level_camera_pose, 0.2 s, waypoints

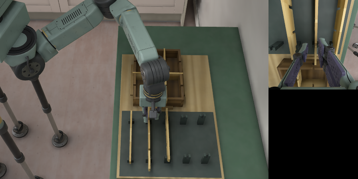R 61 1045 618, 0 100 1, -100 0 2, 24. Camera 1147, 0 82 57, 100 0 0
R515761404500600501400500502024

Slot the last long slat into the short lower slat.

R514765398500600500400500502024
